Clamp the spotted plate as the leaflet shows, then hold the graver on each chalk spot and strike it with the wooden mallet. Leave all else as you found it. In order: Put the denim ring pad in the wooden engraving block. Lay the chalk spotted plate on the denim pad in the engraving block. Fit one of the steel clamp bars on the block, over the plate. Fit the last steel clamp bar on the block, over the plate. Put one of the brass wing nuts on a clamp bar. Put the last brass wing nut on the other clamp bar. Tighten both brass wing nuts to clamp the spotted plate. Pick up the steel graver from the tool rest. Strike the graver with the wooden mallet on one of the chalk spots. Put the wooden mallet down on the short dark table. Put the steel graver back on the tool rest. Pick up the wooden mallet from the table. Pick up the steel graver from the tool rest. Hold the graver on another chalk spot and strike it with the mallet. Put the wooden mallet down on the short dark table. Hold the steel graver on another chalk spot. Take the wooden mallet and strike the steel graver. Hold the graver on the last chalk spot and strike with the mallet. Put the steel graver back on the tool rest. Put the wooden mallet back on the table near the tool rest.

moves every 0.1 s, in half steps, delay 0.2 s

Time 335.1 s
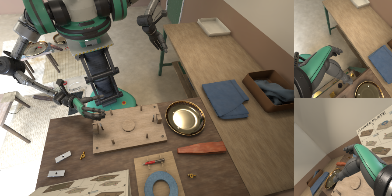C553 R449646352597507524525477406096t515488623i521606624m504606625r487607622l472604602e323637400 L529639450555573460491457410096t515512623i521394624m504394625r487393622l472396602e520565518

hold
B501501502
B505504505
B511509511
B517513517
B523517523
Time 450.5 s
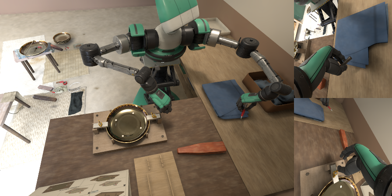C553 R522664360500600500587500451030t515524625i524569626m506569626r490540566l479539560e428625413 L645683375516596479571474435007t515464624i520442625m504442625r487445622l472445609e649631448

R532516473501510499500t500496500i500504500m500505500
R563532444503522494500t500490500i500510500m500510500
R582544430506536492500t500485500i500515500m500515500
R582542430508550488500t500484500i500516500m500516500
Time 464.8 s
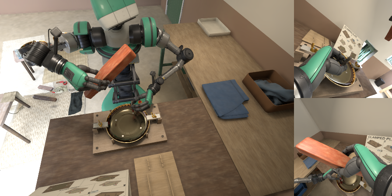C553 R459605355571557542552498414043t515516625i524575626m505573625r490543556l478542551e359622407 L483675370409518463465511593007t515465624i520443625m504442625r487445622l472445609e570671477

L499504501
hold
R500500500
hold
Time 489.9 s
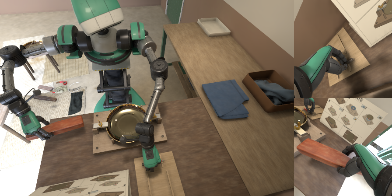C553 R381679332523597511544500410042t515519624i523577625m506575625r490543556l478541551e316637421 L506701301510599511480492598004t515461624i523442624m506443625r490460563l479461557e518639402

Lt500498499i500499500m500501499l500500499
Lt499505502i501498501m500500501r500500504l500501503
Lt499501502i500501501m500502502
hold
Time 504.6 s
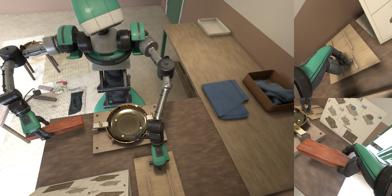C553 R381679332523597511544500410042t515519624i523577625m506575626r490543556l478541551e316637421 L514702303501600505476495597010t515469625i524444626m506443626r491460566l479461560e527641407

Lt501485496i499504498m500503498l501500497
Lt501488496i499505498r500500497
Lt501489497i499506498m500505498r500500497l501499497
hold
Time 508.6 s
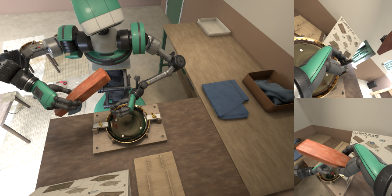C553 R430622341563569536551497414042t514519624i523576625m506575626r490543556l478541551e334627399 L459669357407508463463498593007t515465624i524443625m506442625r490458556l478459551e553672458

hold
R501478501506500489500 L501504501501500501500
R501450504515500475500 L501510501503500500500
R501430504524502464500 L500516503504500499500
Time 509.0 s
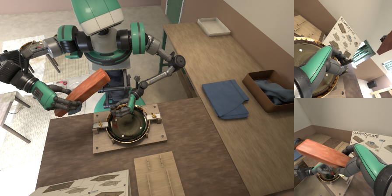C553 R430622341563569536551497414042t514519624i523576625m506575626r490543556l478541551e334627399 L459669357407509463463498593007t515465624i524443625m506442625r490458556l478459551e553672457

R503424506526502460500 L500516503504500499500
R504442504518502470500e500500500 L500516500
R501470504511500485500 L500514500
Rt505534489m499483494 L499510501
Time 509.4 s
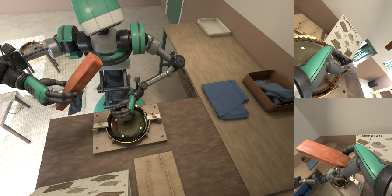C553 R431607342577546544550498413042t514519624i523576625m506575626r490543556l478541551e334628399 L459673357407510464463495593007t515465624i524443625m506442625r490458556l478459551e553672458

L500506503
R500498500
L501502501501498499500
hold
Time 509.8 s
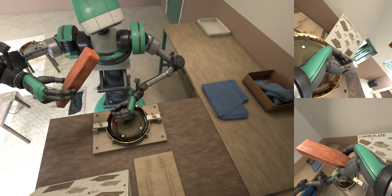C553 R431605342579542545550499413042t514519624i523576625m506575625r490543556l478541551e334628399 L458674357407509464463495593007t515465624i524443625m506442625r490458556l478459551e552673458

L500502500
hold
R500582500485500525500
R500714497461502564500e477524516
R507790502448500586500e477524519
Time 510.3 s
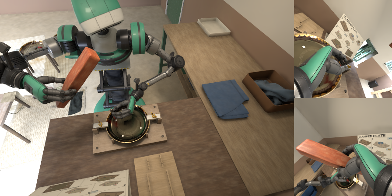C553 R432605342579542545550499413042t514519624i523576625m506575625r490543556l478541551e334628399 L458674357408510463462495593007t515465624i524443625m506442625r490458556l478459551e552673458

R517774509449500583500
R526732517453500573500
R515600511480500532500
R492422497514500476500e494488505
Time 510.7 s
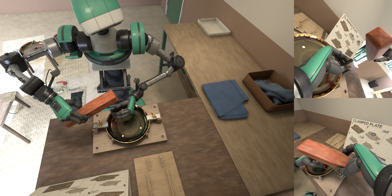C553 R432655341547585525550498413042t514519624i523576625m506575625r490543556l478541551e331632401 L458674357408510463462495592008t515465624i524443625m506442625r490458556l478459551e552673458

R472300482532500443500e484474515
R476322489
R489388497505498490500
R501452501497500506500
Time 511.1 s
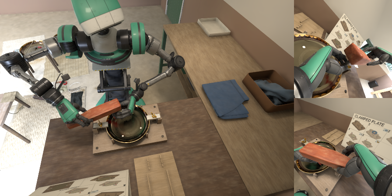C553 R431653341548584525550498413042t515519624i523576625m505574625r490543556l478541551e330632402 L458674357408510463462495593008t516465624i524443625m506442625r490458556l478459551e552673458

L503502500
hold
R497498500500500500500
hold
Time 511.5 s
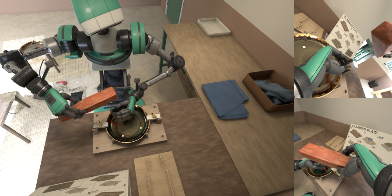C553 R431638341551582527550497414042t515519624i523576625m505574625r490543556l478541551e332628401 L459674357408510463462495593008t516465624i524443625m506442625r490458556l478459551e552673458

R496496498 L501500501
R469490487 L501484501
R435486473 L501466499
R412514472 L509458481497496500500
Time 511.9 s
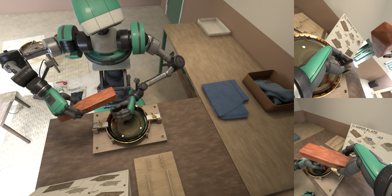C553 R430638341550582526550497414042t515519624i523576625m505574625r490543556l478541551e332628401 L459674357408510463462495593008t516465624i524443625m506442625r490458556l478459551e552673458

R407550482497502500500 L519464461492490500500e497498479
R404570488496504504500 L527466450489482500500
R401562488491504505500e458516549 L526462451489476500500
R403562486490506507500e461512552 L525458453493468501500
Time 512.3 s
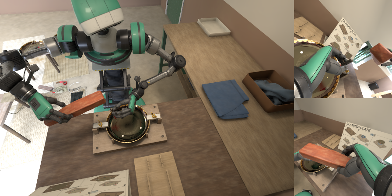C553 R415642336550583525550497413042t515519624i523576625m505574625r490543556l478541551e326631406 L461668353409510460460497591007t515465624i524443625m506442625r490458556l478459551e553671455

R407570488490506507500 L522460456494464503500
R421584491493506507500 L521470458500462503500
R434596493494504505500 L520486460506462503500
R449604495496504504500 L517510465511464503500e459530464
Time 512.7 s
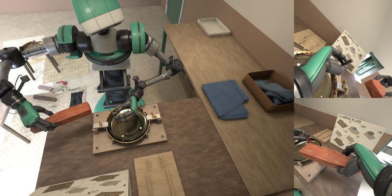C553 R395656333547586518546493412042t515519624i523576625m505574625r490543556l478541551e318635416 L466660343419507442442502581007t515465624i524443625m506442625r490458556l478459551e548676450

R459610497496502501500t503534489m501485495 L512536472513468502500e461530473
R470612497 L508554482508480503500e472528493
R476612498 L505562490504492502500
R486588499 L503544497
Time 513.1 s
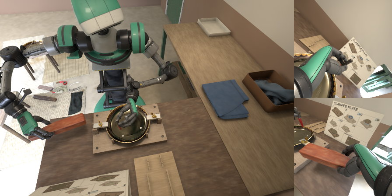C553 R383680331545588513545491411042t515519624i523576625m506574625r490543556l478541551e315640423 L471663334437510423423495563007t515465624i524443625m506442625r490458556l478459551e538684443

R496560501 L501518501
R499534501
R500524503
R500514500
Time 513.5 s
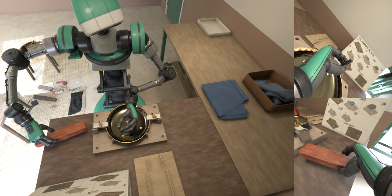C553 R380696331545588513544490411042t514518624i523576625m507574625r490543556l478541551e315643422 L471671333438511422422494562007t515465624i524443625m506442625r490458556l478459551e537686445

R501510501500500500500t502528493i498486498m500488497
R500504500t501511498i499495499m500495499
Rt500499500i500501500m500501500
Rt500499500
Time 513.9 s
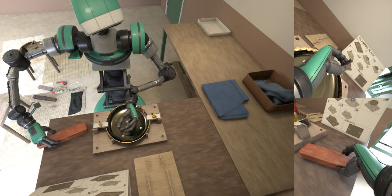C553 R381701331545588513544490411042t514518624i523576625m507575625r490543556l478541551e316644422 L471671333438511422422494562007t515465624i524443625m506442625r490458556l478459551e537686445

Rt500499500i500502500m500502500
Rt500499500i500502500m500502500
Rt500495500i500505500m500505500r500499501l500500501
Rt501489499i500510500m500510499r500498504l500499503
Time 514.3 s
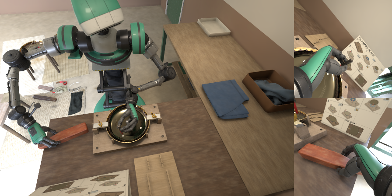C553 R381701331545588513544490411047t514516624i523579625m507577626r490543556l478541551e316644422 L471671333438511422422494562007t515465624i524443625m506442625r490458556l478459551e537686445

Rt501491500m500508500r500499503 Lm499508496r499499500
Rt501495500i500504500r500498506l501498506
R501500501500500503500i500499500r500500504l500500504
R510504505500500511500t500501500r500500504l500500503
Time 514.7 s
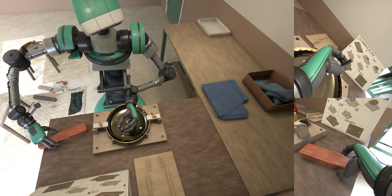C553 R381701331545588513544490411065t515506624i523588625m507586625r490542559l478540554e316644422 L471671333438511422422494562007t515465624i524443625m506442625r490457556l478459551e537686445

R518506508499500523500r500500502l500500502e505486487
R522508509500498530500r500500502
R521508508499498531500r500500502
R514508506499500520500r500500502l501500501
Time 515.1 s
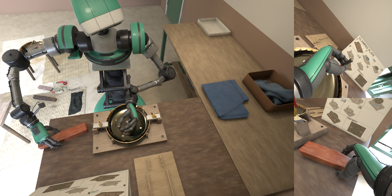C553 R382702332536593513545495411065t515507624i523586625m507586626r490541564l478540558e316643421 L471671333438511422422494562007t515465624i524443625m506442625r490457556l478459551e537686445

R507502502500500508500
Rr500499501
hold
Rt500503500i500497500m499498500
